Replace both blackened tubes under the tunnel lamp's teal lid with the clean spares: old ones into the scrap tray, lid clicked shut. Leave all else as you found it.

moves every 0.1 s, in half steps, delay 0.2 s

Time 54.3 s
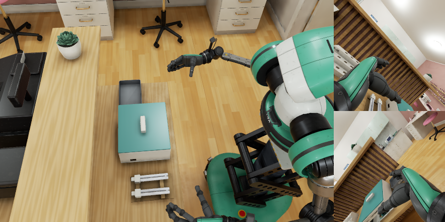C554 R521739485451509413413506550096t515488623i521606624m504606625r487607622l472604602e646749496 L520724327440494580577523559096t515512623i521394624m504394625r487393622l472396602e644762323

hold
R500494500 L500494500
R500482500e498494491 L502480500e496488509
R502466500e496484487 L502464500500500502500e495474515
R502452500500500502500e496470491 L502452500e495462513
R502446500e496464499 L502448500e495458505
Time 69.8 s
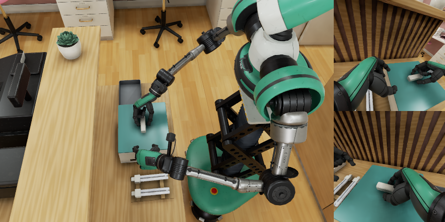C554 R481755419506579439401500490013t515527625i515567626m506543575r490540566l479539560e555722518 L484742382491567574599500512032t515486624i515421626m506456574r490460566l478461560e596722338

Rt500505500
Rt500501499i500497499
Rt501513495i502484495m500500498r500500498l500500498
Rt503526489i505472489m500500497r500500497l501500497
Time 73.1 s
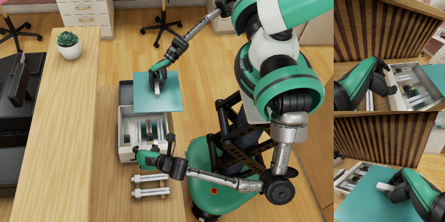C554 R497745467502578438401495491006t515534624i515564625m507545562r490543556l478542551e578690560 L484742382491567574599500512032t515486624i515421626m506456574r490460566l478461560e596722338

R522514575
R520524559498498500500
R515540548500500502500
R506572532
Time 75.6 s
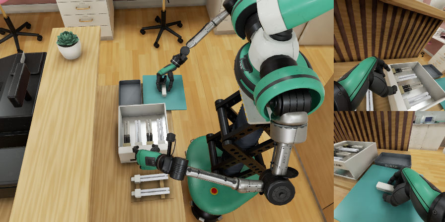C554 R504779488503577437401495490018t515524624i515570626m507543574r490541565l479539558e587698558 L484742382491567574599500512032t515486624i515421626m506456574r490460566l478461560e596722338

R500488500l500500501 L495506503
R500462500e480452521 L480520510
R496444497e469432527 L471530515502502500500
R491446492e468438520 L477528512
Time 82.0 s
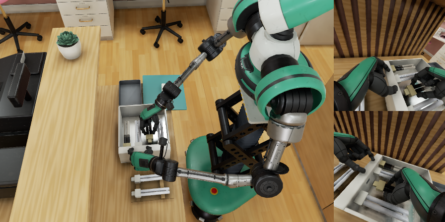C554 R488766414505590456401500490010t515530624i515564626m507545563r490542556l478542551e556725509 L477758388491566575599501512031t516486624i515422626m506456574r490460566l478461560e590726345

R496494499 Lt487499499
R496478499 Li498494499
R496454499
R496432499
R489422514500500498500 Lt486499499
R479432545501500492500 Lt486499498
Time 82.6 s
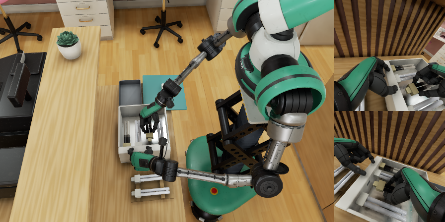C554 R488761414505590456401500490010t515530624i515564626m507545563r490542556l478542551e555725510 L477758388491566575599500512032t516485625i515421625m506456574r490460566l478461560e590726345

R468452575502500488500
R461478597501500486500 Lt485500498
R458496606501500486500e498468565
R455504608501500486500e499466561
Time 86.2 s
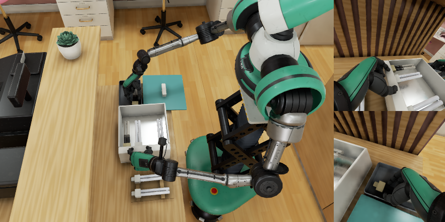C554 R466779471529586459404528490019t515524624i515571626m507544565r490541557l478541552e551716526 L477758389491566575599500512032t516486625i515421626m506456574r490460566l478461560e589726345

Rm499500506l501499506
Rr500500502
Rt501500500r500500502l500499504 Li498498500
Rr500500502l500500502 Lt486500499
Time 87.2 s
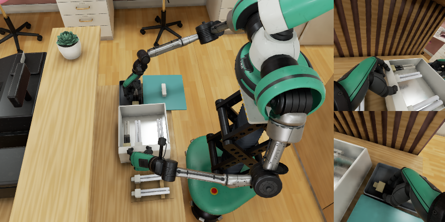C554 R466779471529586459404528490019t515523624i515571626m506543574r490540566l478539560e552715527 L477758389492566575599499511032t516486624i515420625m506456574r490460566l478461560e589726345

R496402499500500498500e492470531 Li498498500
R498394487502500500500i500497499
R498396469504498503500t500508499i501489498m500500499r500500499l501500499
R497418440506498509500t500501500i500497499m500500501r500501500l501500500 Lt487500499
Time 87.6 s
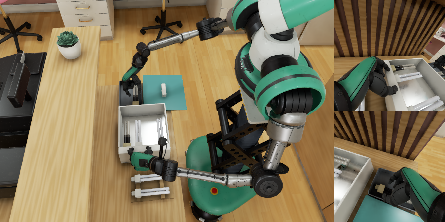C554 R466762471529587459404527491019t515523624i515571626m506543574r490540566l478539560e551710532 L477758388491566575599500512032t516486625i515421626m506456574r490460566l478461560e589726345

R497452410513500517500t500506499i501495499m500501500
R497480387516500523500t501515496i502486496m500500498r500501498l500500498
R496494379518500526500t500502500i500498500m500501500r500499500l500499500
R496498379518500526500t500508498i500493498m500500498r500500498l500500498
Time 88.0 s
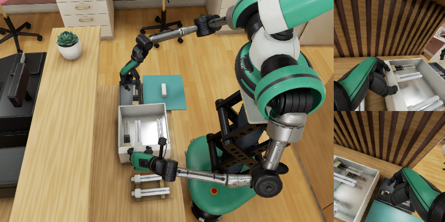C554 R466748461522591464402520492012t515527624i516565625m506543574r490540566l479539559e547709530 L477758388491566575599500512032t516486625i515421626m506456574r490460566l478461560e589726345

R496500379518500526500t499490503i498511503m500500502r500500502l500500501
R496500379518500526500r500500501l500500501 Li498498499
R498500380518500526500e472502411 Lt487500498
R498504382518500526500e474496410
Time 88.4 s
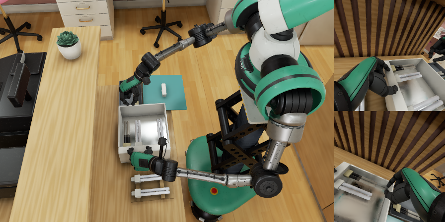C554 R466747436504597475400502494002t516535622i516558623m506544573r490540564l479539558e541713515 L477758388491566575599500512032t516486625i515421626m506456574r490460566l478461560e589726345

R497514385520500526500t500499500
R497528408514500521500
R498540447508498512500 Lt488500499
R498544479
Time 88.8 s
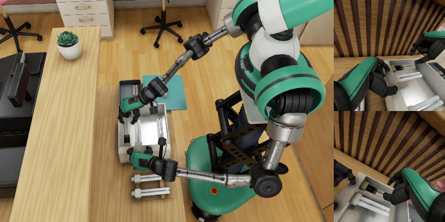C554 R465748409483598489402482493014t515526625i515567626m506544575r490540566l479539559e537713490 L477758389491566575599500512033t516486624i515420625m506456574r490460566l478461560e589726345

R495532493
R496516497 Li498499501
R496506497
Lt488499500
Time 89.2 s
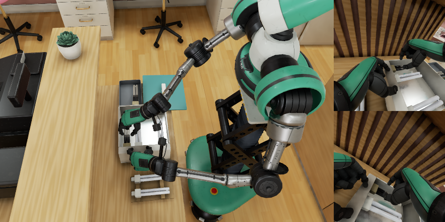C554 R465754404480598491403479492014t515526625i515567626m506544575r490540566l479539559e538714487 L477758389491566575599500512033t516486624i515420625m506456574r490460566l478461560e589726345

hold
hold
hold
R496524499498500500500
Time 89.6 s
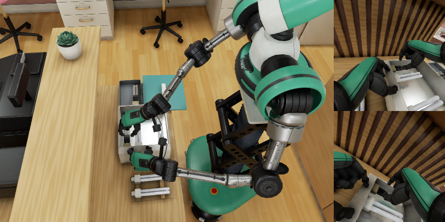C554 R465755404480598491403479491014t515526625i515567626m506544575r490540566l479539559e538714487 L477758388491566575599500512032t516486625i515421626m506456574r490460566l478461560e589726345

R496544499
R496546499
R494536499
R494530499 Lt488500498
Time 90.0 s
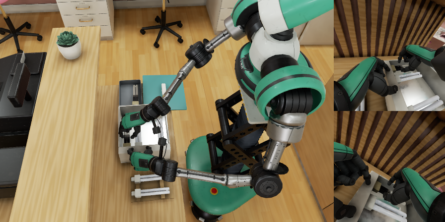C554 R465760404480597490403479492014t515526625i515567626m506544575r490540566l479539559e539715487 L477758388491566575599500512032t516486625i515421626m506456574r490460566l478461560e589726345

R494528497t500504500i500497500
R497522495500500500500t500506500i500499500
R497522493t500506500
R498516491t500501500i501496499e497496493 Li498499499
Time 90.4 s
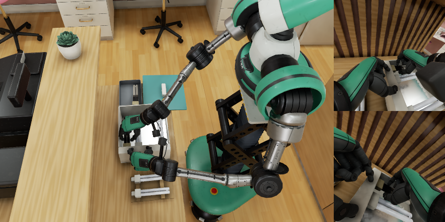C554 R465765404479597490403478492012t515529625i515568626m506544575r490540566l479539559e540716485 L477758388491566575599501512032t516486624i515420626m506456574r490460566l478461560e589726345

R498514489t501504498i501492498m500500498r500500499l500500499
R497512485t502503499m500500497r500500497l500500498
R497512483m500500497l501500497 Li498500500
R499512484t504503499m500500497r500500497
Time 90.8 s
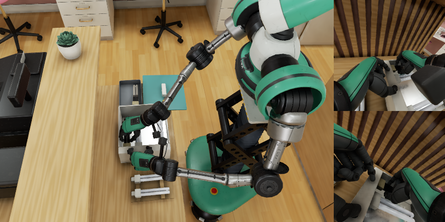C554 R465766403479597490403478492010t513531624i515567626m506544574r490540565l478539559e540716484 L477758389491566575599500512032t516486624i515420625m506456574r490460566l478461560e589726345

hold
Rt505504499m500500497r500501498l500501499
Lt488500500i498501501
R498512487t506507499i501491498l500501499
R498512491t507516496i503482495
R497512495t505526491i505472489m500500498r500501498l500501498 Lt489500499i499501500
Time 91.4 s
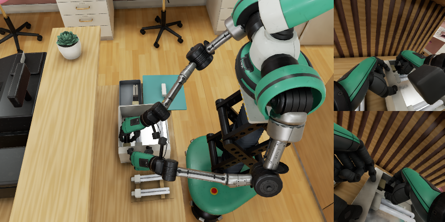C554 R465766403479597490403478493010t512530624i515567626m506544569r490541561l479540556e540715483 L477758389491566574599500512032t516486624i515420625m506456574r490460566l478461560e589726345

R496512499t506530488i506468486m500500497r500500497 Lt489501499
R495512503i506468486r500501497l500501498 Li499501499
R496512509m500500497r500501497l500501498
R495512513t505529488l500501498
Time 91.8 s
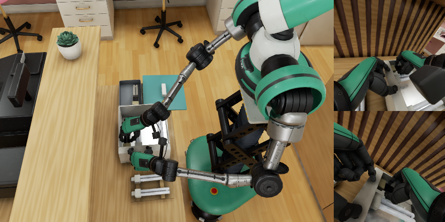C554 R465766403479597490403478492009t513531624i515566626m507544567r490541560l478541554e540716484 L477758388491566575599500512032t516486625i515421626m506456574r490460566l478461560e589726345

R494510519
R493508527t503529488m500501498r499501499l500500499
R492506533
R494504531
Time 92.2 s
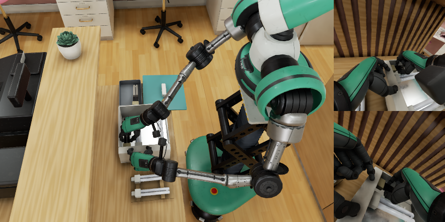C554 R464766405480597490403479491009t515531624i516566626m507544564r490542557l478542552e540716487 L477758388491566575599500512032t517486625i516421625m506456574r490460566l478461560e589726345

R494502531
R495500528 Li498500500
R495500517
Lt488500498
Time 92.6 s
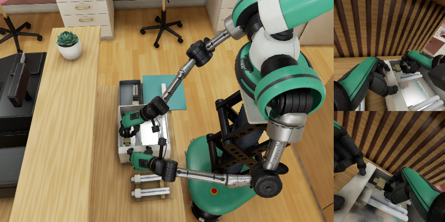C554 R464766410480597490403479492009t514531624i516566626m507545563r490543556l478542551e540717491 L477758388491566575599500512032t517486625i515421625m506456574r490460566l478461560e589726345

hold
hold
R498484500 L504504501t487503499i497496500
R500466500e490490510 L504484499496502497500t493498500i499502500
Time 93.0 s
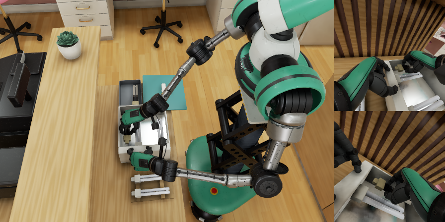C554 R464766413480597490403479492009t514531624i516565626m507545563r489543556l478542551e541717493 L477758388491566575599500512033t517487624i515421625m506456574r490460566l478461560e589726345

R504442499e487486516 L503460496495508503500t498496501i500505500
R507426503e486486518 L502444490492514509500t505495501
R506424532e491486537 L504452480489522514500t505495500i501505500
R500438565 L503474472486528518500t503495500i501505500
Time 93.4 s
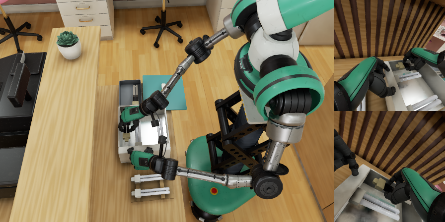C554 R464759413480597490403479492009t514531624i516566626m507545562r489543556l478542551e539716495 L478754388493567574600500510031t510485624i514422625m506456574r490460566l478461560e590725343

R491466592 L502490470486530520500
R486492607 L502496470486530520500t501500500i500501500
R483504613 L502498470484530519500t501489498i501511498m500500499r500500499l501500499
R483502611500502500500e525482584 L502498470484530521500t500499500i500501500m500500501r500500501l501500500
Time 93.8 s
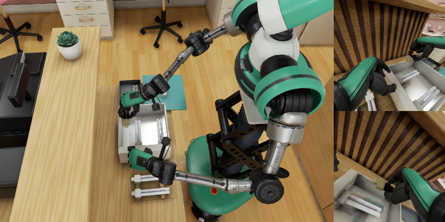C554 R463746427479597490403479492009t514531624i516565626m507545562r489543556l478542551e540713511 L479748382498574567598514488022t515479624i515428625m506456574r490460566l478461560e586721338

R485502611 L504500470486530522500t501492499i501508499m500500499r500500499l500500499
R485504611 L504498470486530520500t499503501i499496501m500500501r500500501l500500501
R485512611502500500500 L504498470484530519500
R487524603t503530487 L502498470484530521500
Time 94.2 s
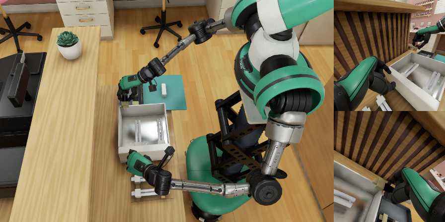C554 R459747451479597490403479492009t514531624i516565626m507545562r489543556l478542551e545709528 L479748375500581558590526465013t516473624i516434625m506456574r490460566l479461559e583719336

R490554577 L504500470484530519500t500502500
R493584546e521508510 L503500472486530520500i500499500
R496586522e511516494 L503500472486530520500
R499568506e507518487 L504500468484528519500
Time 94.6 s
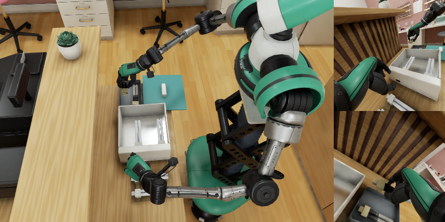C554 R456756470479597491403478492009t512531624i516565626m507545562r489543556l478542551e551708536 L480747368499587548575532443018t515477624i515430625m506456574r490460566l479461560e579717335

R502538500 L505500464484528519500
R502514498 L505502462484530519500
L505504462484530519500
L505508464486530520500
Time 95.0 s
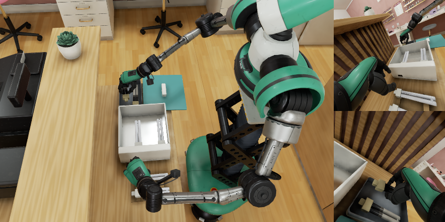C554 R456768471479597491403479492009t511531624i516565625m507545562r489543556l478542551e552710534 L481748361495592539556535425019t515477624i515429625m506456574r490460566l479461560e575714333

L504514468486530520500
Rt507530487 L503518472484530521500
L504524476484530521500
L506530481484530519500
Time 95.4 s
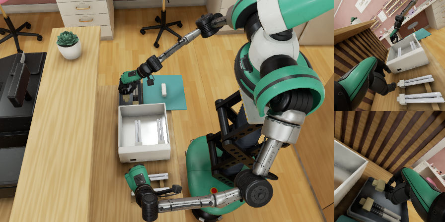C554 R456768471479597491403478492009t511531624i516565625m507545562r489543556l478542551e552710534 L482750354490594532536533413019t515477624i515429625m506456574r490460566l479461560e573712333

L503542482487526516500
L503554486490520512500
L501558492495510507500
L500552498
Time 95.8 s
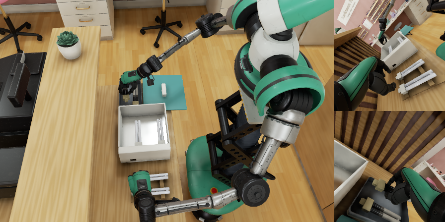C554 R456768471479597491403478492009t511531624i516565625m507545562r489543556l478542551e552710534 L482758349482596524510526404019t515477624i515429625m506456574r490460566l479461560e569711334

L500536500
L500520500
Rt507531487i505470487
L500502500
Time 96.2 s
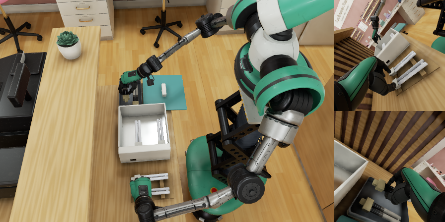C554 R456768471479597491403478492009t511531624i516565625m507545562r489543556l478542551e552710534 L482767349481595523507524403019t515477624i515429625m506456574r490460566l479461560e567712336

L500500500
hold
hold
hold
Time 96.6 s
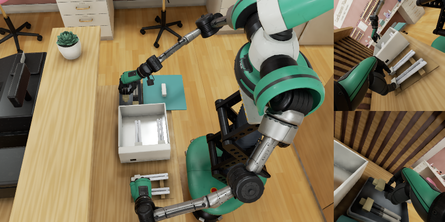C554 R456768471479597491403478492010t512531624i515565625m507545562r489543556l478542551e552710534 L482768349481596523507524403019t515477624i515429625m506456574r490460566l479461560e567712336

hold
R504498501
R504496501
hold
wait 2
